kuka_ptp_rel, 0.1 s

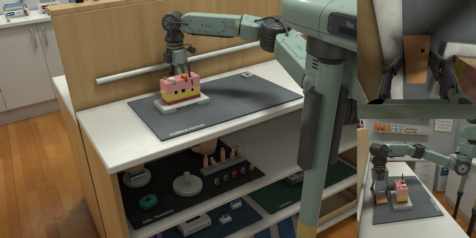R joints 11 106 -92 67 -75 95 132, 801 249 40, 0 0 -100, -97 -25 0, 68. Torso joints 578. Base. Camera -405 555 525, 87 -21 -45, -28 -96 -8

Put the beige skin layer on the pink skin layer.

PTP_REL {A1 0.04, A2 -0.19, A3 -0.11, A4 0.25, A5 -0.12, A6 -0.24, A7 0.16}
